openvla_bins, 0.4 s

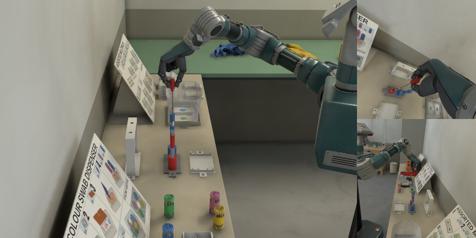R -19 -113 1353, -1 89 46, -98 -10 15, 8, tips 15 35 124, 24 58 125, 6 58 125, -10 43 56, -22 42 51. Base. Camera 854, 1 -89 -46

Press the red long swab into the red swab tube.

127 144 135 128 128 128 0 128 128 128 128 128 128 128 128 128 128 128 128 128 128 128 128 128 128
